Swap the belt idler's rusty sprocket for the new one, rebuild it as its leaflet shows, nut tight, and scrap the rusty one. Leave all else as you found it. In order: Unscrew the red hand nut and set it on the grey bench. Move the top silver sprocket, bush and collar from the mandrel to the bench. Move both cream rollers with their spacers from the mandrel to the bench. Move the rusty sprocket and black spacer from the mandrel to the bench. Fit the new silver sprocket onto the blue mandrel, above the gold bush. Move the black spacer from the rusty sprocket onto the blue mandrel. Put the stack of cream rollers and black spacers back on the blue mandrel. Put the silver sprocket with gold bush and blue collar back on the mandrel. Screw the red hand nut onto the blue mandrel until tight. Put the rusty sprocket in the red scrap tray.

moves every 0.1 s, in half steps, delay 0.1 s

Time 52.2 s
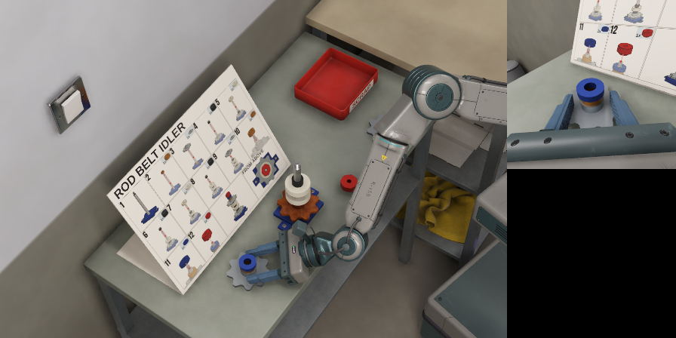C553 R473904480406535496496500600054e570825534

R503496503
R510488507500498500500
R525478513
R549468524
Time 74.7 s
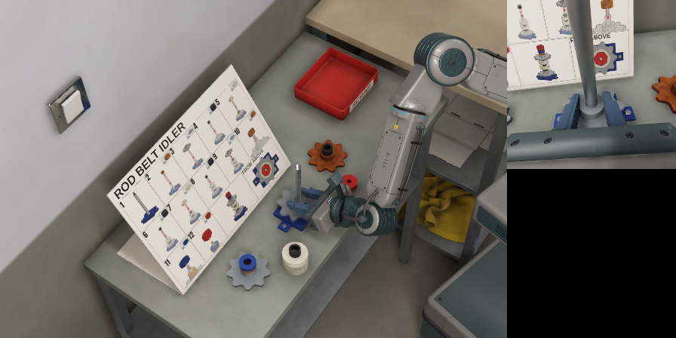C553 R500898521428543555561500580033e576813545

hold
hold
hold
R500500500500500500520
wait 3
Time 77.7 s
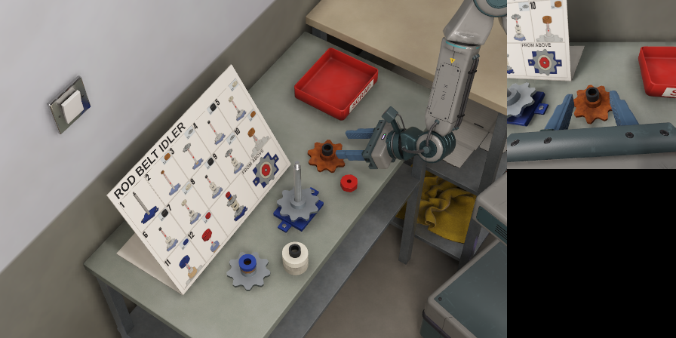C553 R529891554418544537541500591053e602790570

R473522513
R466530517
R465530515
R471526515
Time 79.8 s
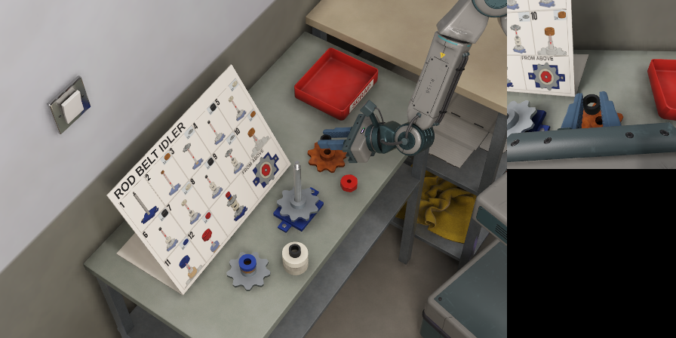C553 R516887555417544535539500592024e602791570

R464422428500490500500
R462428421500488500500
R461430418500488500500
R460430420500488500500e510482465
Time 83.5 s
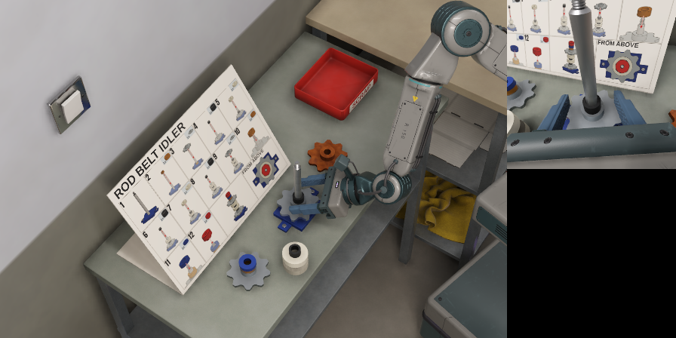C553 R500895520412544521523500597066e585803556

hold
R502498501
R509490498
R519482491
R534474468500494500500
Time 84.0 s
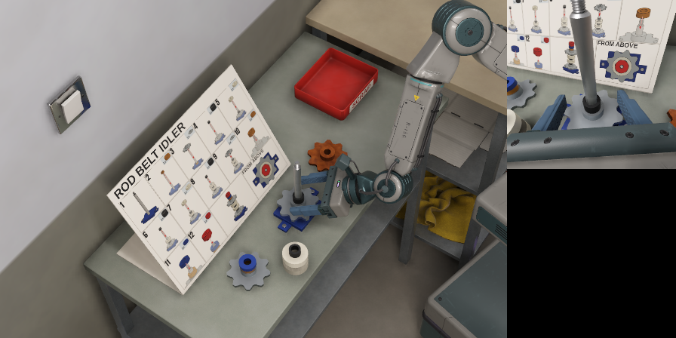C553 R501894520413544521523500597076e585802556

R542472441500488500500e516474486
R531478411500480500500
R518490393500474500500
R507496386500472500500
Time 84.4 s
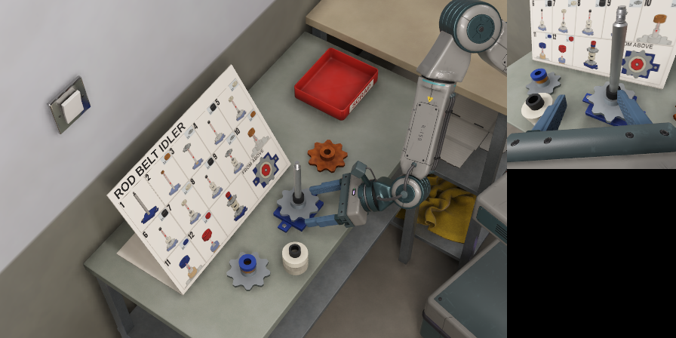C553 R508889506411544511513500599076e588797552

R507496394500474500500
R506496421500480500500
R504498449500486500500
R502500478
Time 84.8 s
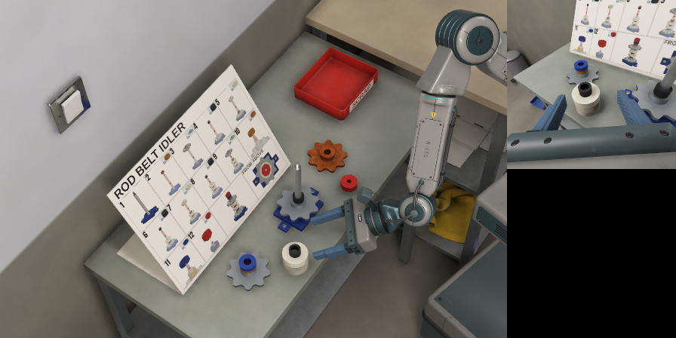C553 R510888487410544497496500600076e586798545

hold
hold
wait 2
R494510500
R485524500e480526505
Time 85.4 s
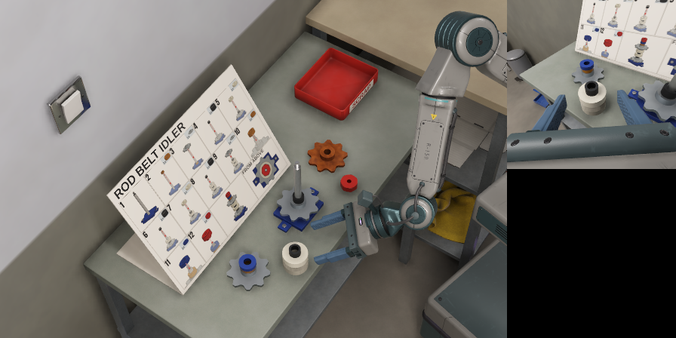C553 R510888485410544495494500600076e585798544

R473544499e468546503
R467558499
R466560496
R468554497
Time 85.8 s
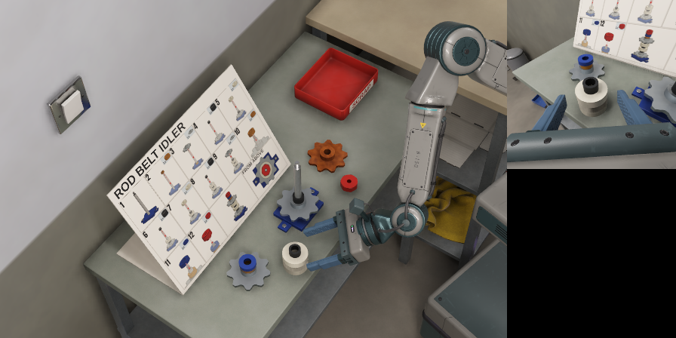C553 R505896485410544495495500600076e580806544

R473538499
R479524500
R490510499
hold
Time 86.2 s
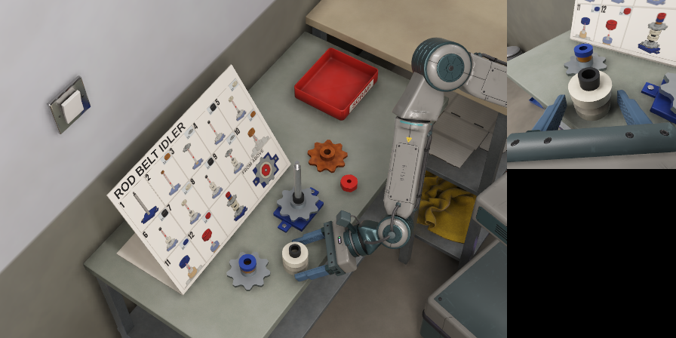C553 R499905484410544495495500600076e575815543

hold
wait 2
R500498500500500500470
hold
hold
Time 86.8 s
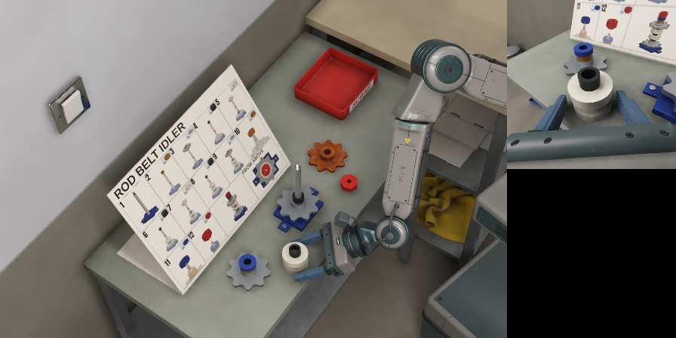C553 R499905484410544495495500600059e575815543

hold
R500494500
R499482502
R501458504
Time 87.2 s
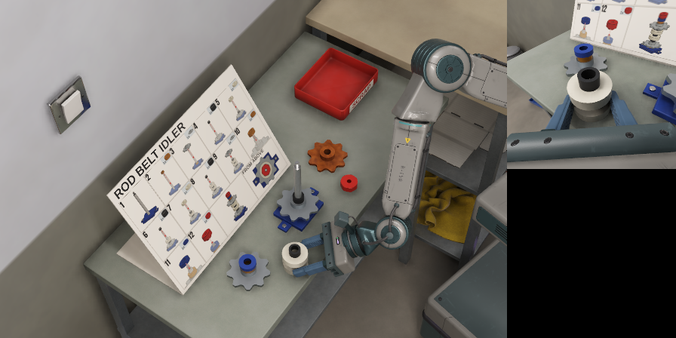C553 R498905484410544495495500600051e575815543

R502434509500502500500
R503416518500504500500e540436513
R504406530500508500500e549430518
R504402545500510500500
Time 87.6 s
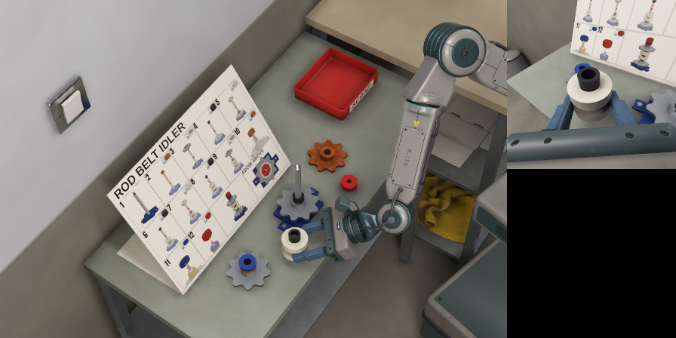C553 R499891487410544497497500600051e580805544

R504400557500514500500
R504402566500516500500
R505404570500516500500
R505410570500516500500
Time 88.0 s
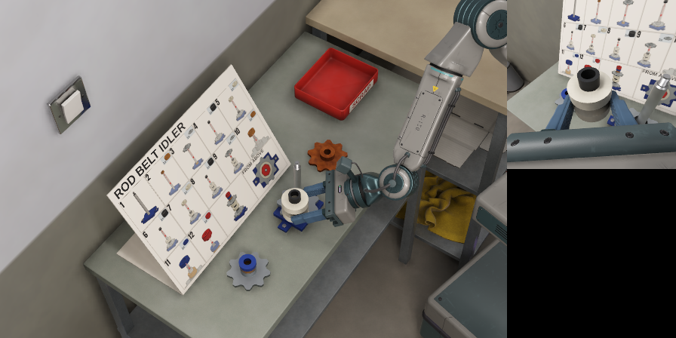C553 R499870499410544506506500600051e594789547

R506418566500516500500e564450508
R506440566500516500500
R506470568500516500500
R504498559500514500500
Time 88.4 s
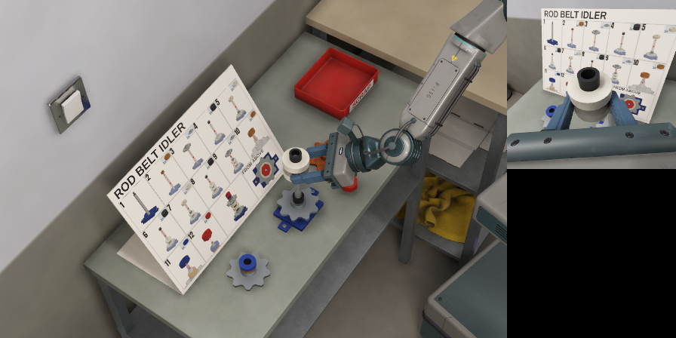C553 R500856511411544514516500599051e607779549

R502514538500510500500
R501516517
hold
hold
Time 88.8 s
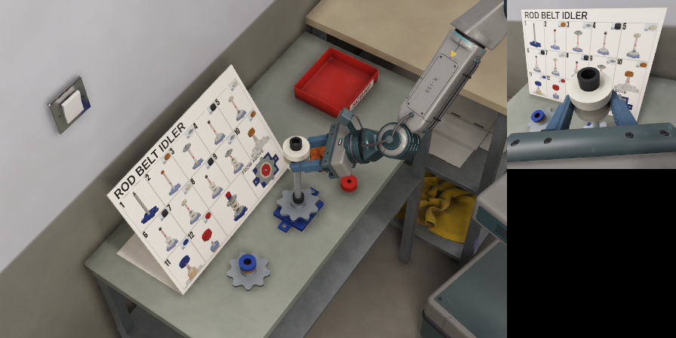C553 R501858520413544521523500597051e608778550

hold
R500508500
R500518500
R500526500
R500528500
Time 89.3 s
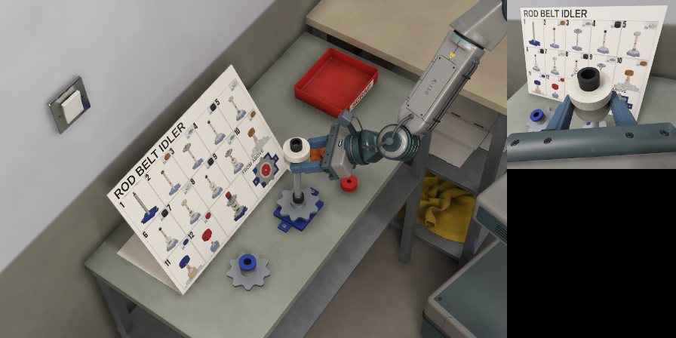C553 R501859520413544521523500597051e607779551

R502530501
R502532501
R500542500
R500550500
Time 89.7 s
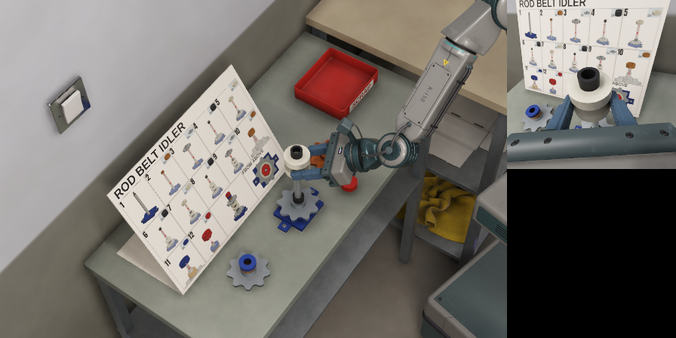C553 R501866520413544521523500597051e603782552

R500560500
R502562501
R502564499
R500562500e459546511
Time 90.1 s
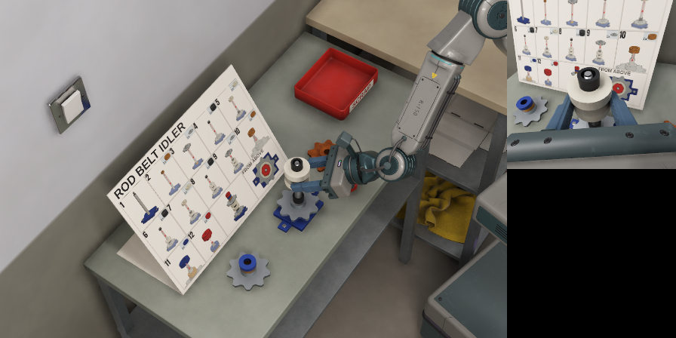C553 R501878520413544521523500597051e595789553

R500552500
R500538500
R502524501
R502516501
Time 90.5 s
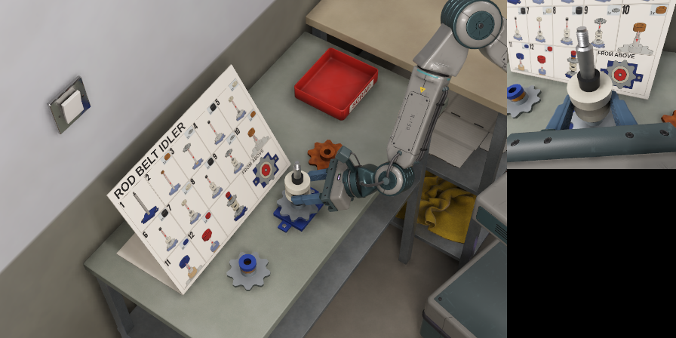C553 R501888520413544521523500597051e589797555

hold
R501504498500500500500
hold
hold
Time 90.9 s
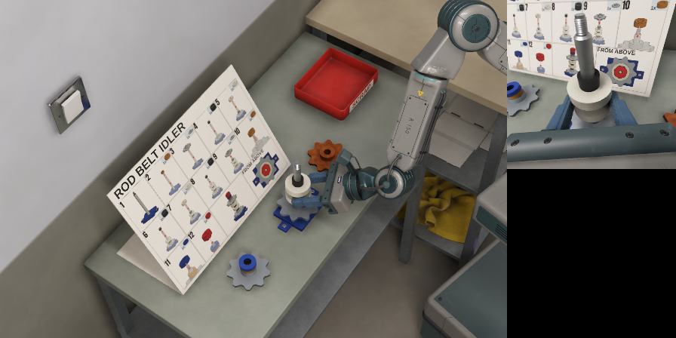C553 R501890520412543521524500597051e587798555

R500500500500500500500
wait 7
R500500500500500500520
hold
hold
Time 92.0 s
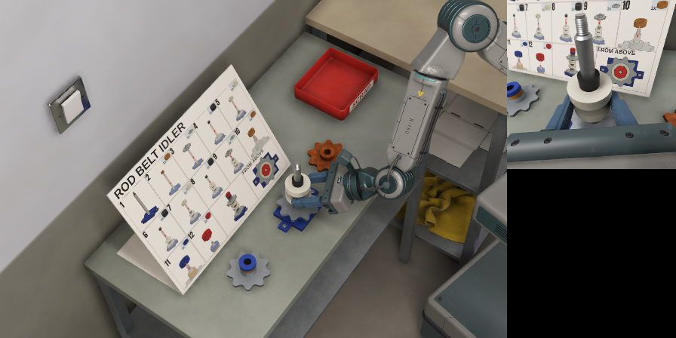C553 R501890520412543521524500597066e587798555

hold
R502498501
R509496498
R523490494
R544482485
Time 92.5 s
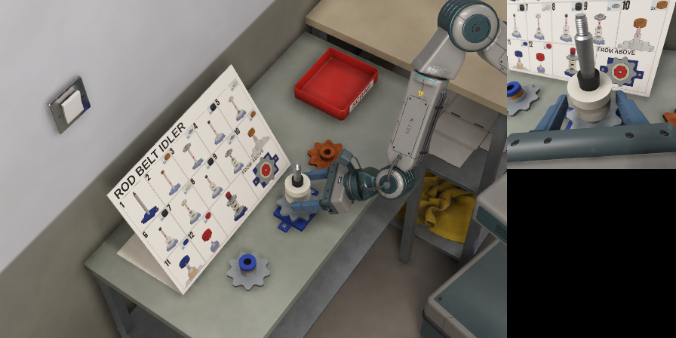C553 R502890520412543521524500597071e588798555

R559476475500498500500
R554478457500494500500
R531486442501490502500
R496500426501486504500
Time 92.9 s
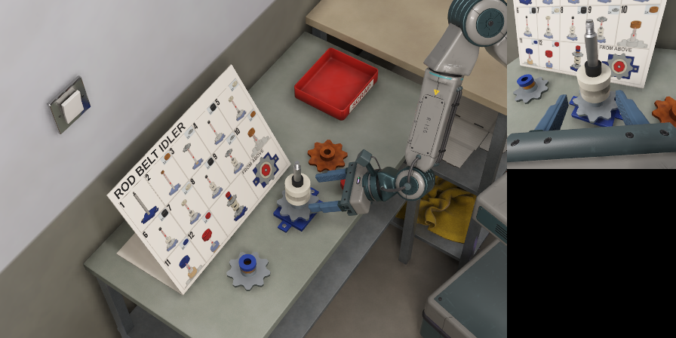C553 R512886515412543519522500598071e592792552

R468508416500482506500e465534476
R448514411500480506500e457546475
R442516413500480506500e456548473
R436516419500480506500e458550472
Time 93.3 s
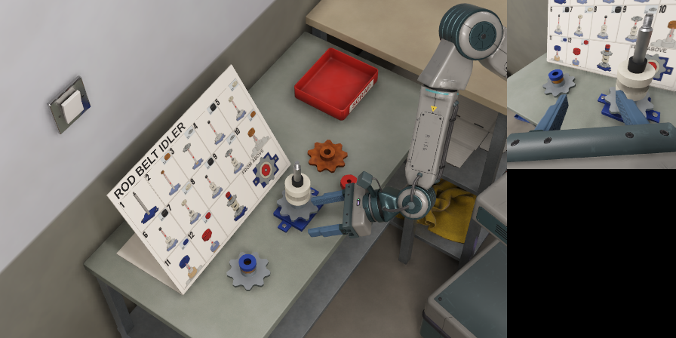C553 R509886501409540511512500599071e586798546

R431518428500482506500e461552475
R425518448501488504500e467550478
R428516467499492502500
R446512485
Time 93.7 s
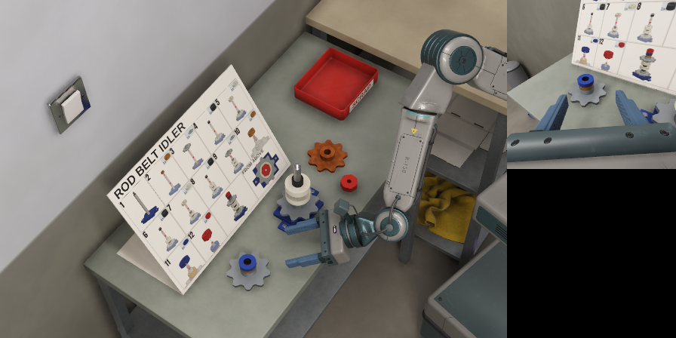C553 R493891483407536499498500600071e578808540

R466508495
R484502499
R495500503
hold
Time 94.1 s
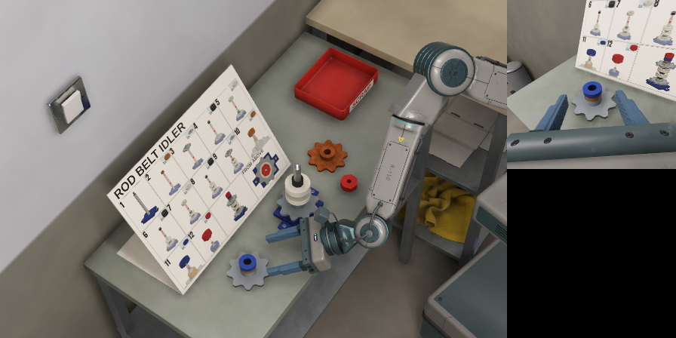C553 R485893481407536497497500600071e575813538

hold
hold
R500500500500500500487
R494506500
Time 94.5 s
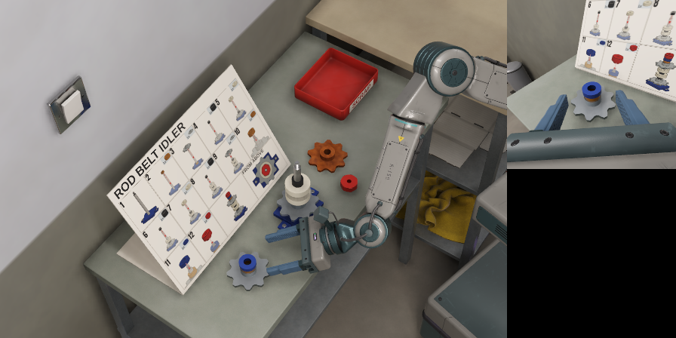C553 R485893481407536497497500600071e575813539

R485516500
R473532499
R465542498
R463542498
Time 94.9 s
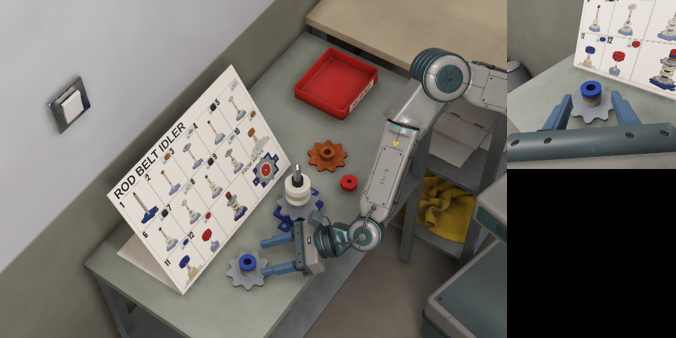C553 R481897481407536497497500600058e574816538

R467534499
R475524499
R484516499
R492508500
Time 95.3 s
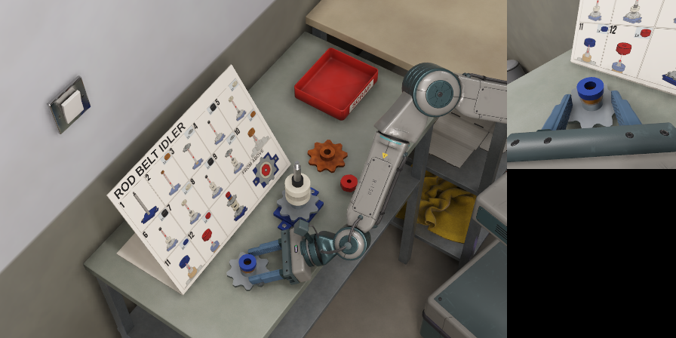C553 R474904480407536497497500600058e570824536

hold
hold
hold
R500500500500500500464
hold
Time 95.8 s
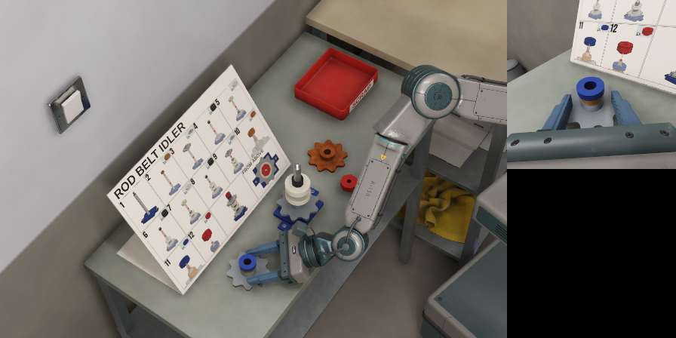C553 R474904480407536497496500600058e570826535

hold
hold
R502494501
R502484501
R503460503e509476511
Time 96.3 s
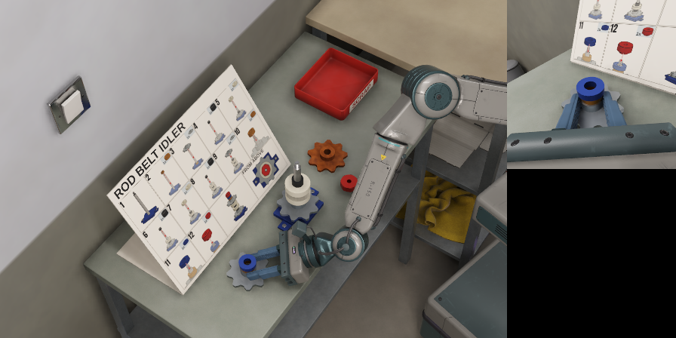C553 R474904480407536497496500600033e570826535

R504434507
R512416518499504502500
R520408526499506502500
R529406537501508502500
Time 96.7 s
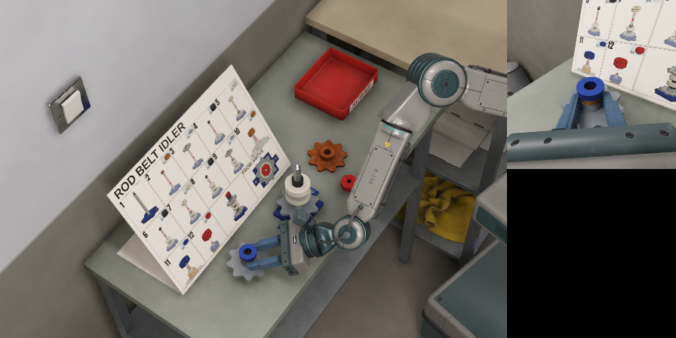C553 R475893482407536497497500600033e573817538

R538410550501510502500
R543414560500512500500e553424532
R547416563500512500500
R545416567499512502500
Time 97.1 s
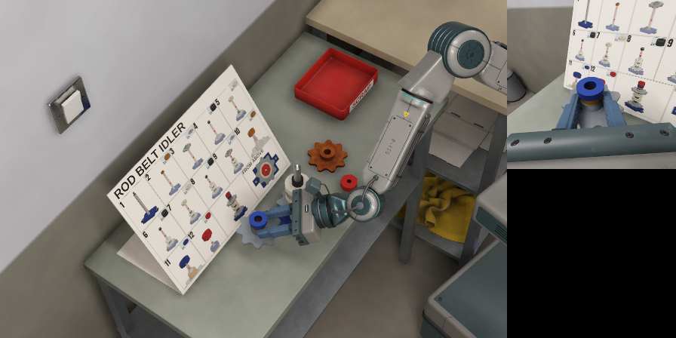C553 R482875492407536504504500600033e583800542

R548418566499514502500
R550424566500514500500
R550436566500514500500
R549458568499514502500
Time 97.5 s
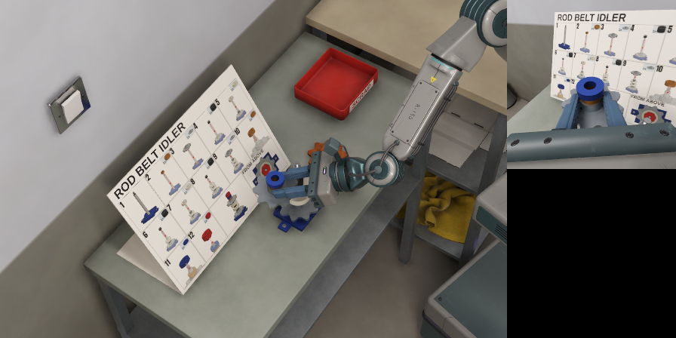C553 R492859505408536512513500599033e598785546

R546484565499514502500
R535502552500510500500
R520512531500506500500
R508514515
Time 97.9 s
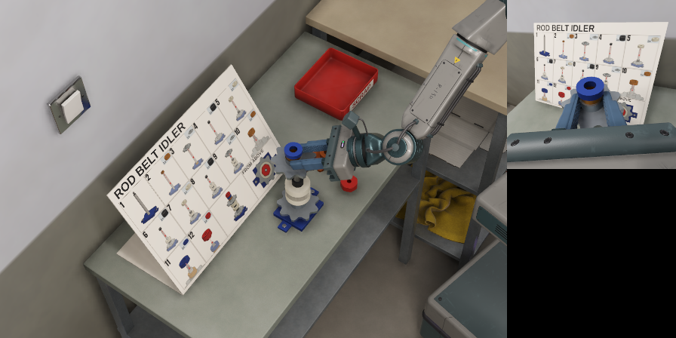C553 R501854518409536520522500598033e609777548

hold
R502500501
hold
R502496499501500502500
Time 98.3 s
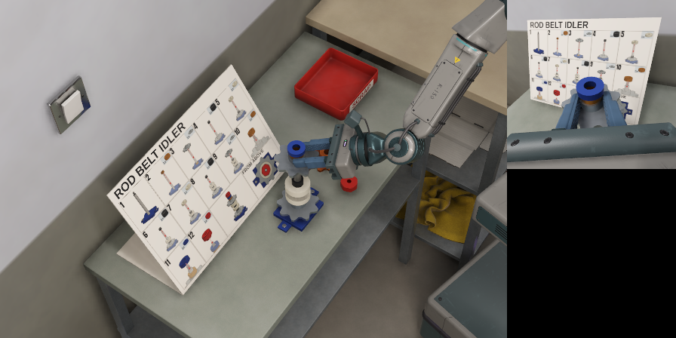C553 R502857520409536521523500597033e609778549

R500496500
hold
R500502500
R502510501
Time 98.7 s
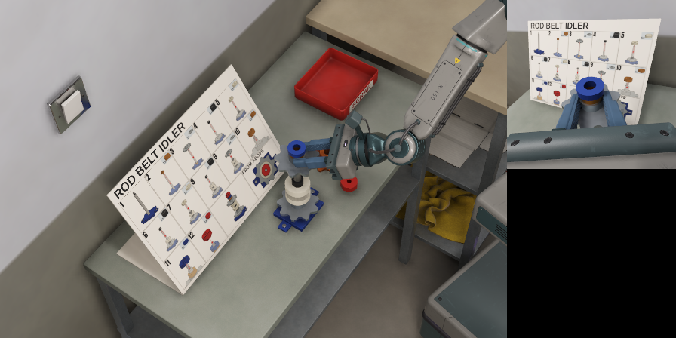C553 R502856520409536522523500597033e608778549

R502518501
R500524500
R501526498
R502526499e478518510
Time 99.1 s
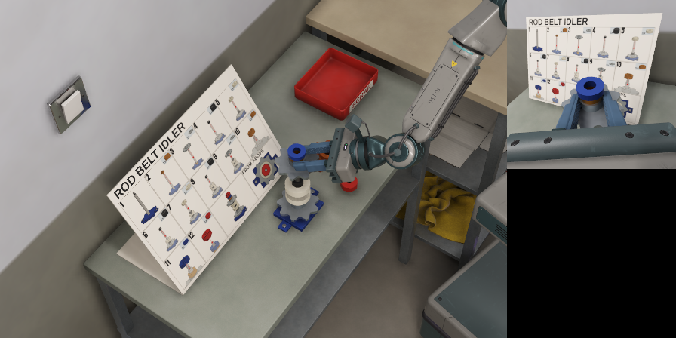C553 R502860520409536522523500597033e606780549

R502528501
R502540501
R500542500
R502534501
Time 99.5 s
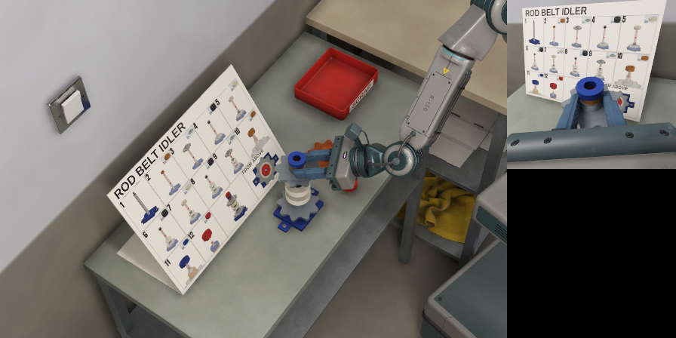C553 R502867520409536522523500597033e601784551

R502524501
R502514501
R500508500
hold
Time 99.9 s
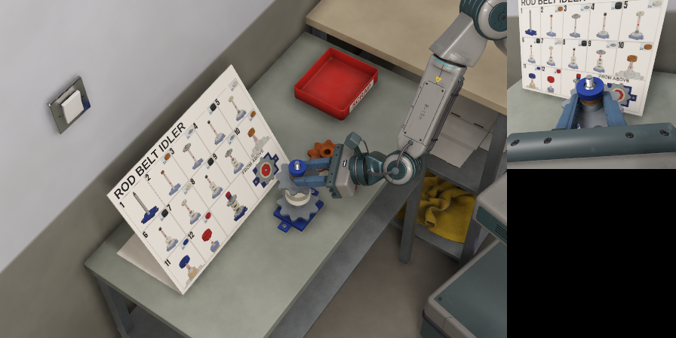C553 R502873520409536522523500597033e597788552

hold
R500498500
hold
hold
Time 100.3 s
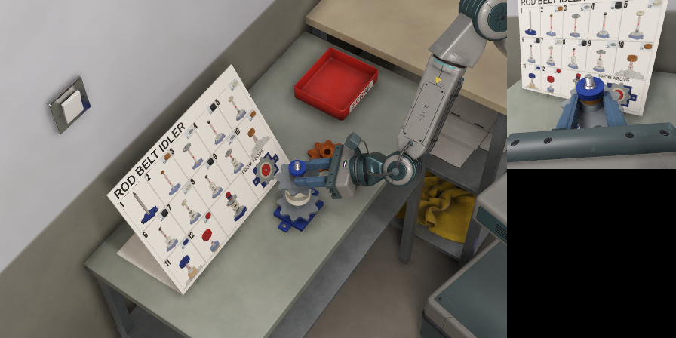C553 R502873520409536522523500597033e596788552

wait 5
R500500500500500500525
hold
hold
hold
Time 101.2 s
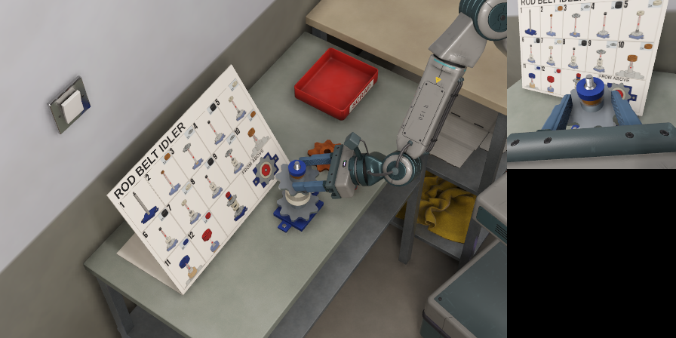C553 R502873520409536522523500597058e596788552

R504498499
R511492497500504500500
R526488495498510499500
R552486492498518493500
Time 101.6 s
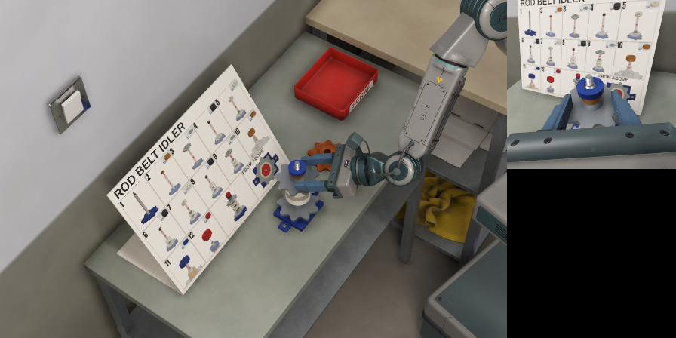C553 R503873520409536522524500597058e597787551

R574492494496524486500
R580512504492520477500
R573536514488512470500
R560548523485506465500
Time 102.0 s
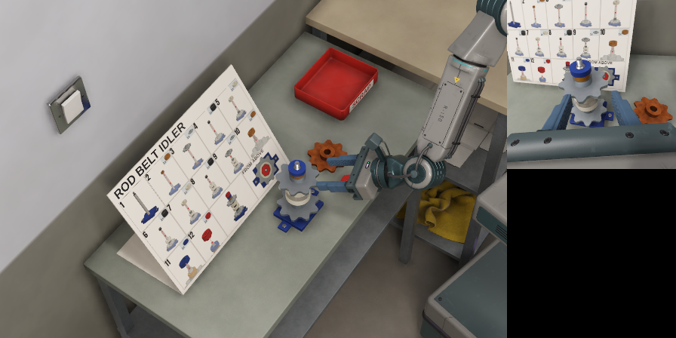C553 R518873519418547533538500593058e603781546

R550548522485504465500
R537544525485504465500e519494528
R523538527483504464500
R515534529483504464500
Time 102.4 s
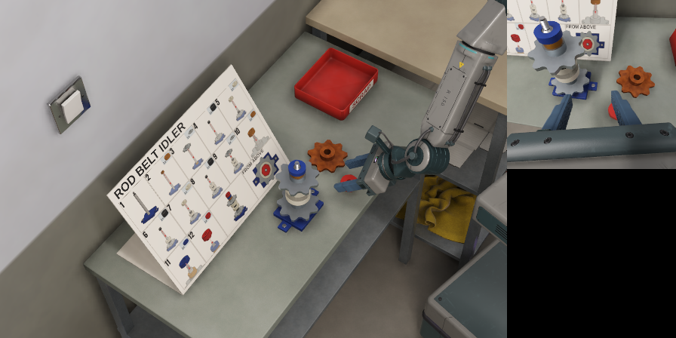C553 R527883524434569529541500591058e609778550

R513530527483504464500
R510528522483500464500
R508526517483496464500
R509524513485490465500
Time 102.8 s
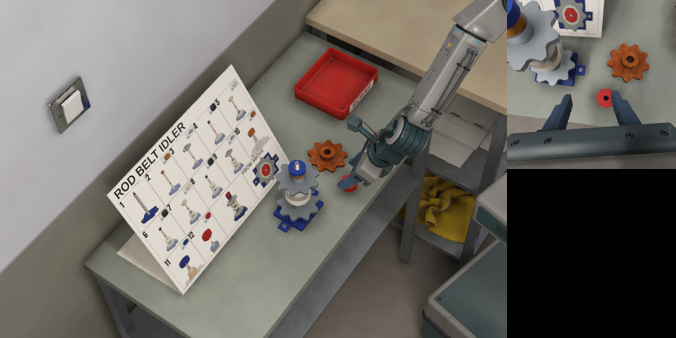C553 R530889529455587521542500591058e609779557

R509520511485488465500
R510518509487486465500e477546566
R509518507487486465500
R508518509487486465500
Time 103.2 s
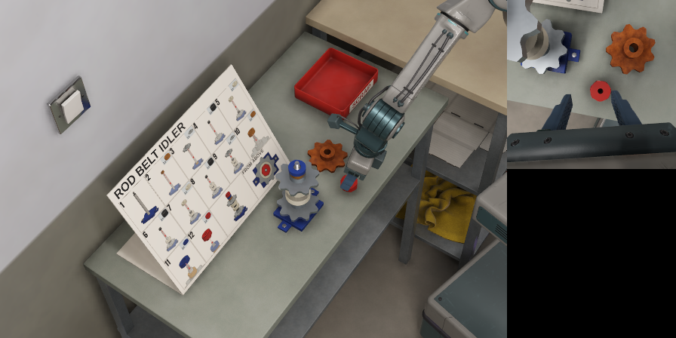C553 R531893531477597508534500594058e606787569

R507516512488488468500
R503512518493492475500
R499508518495498482500
R499502512
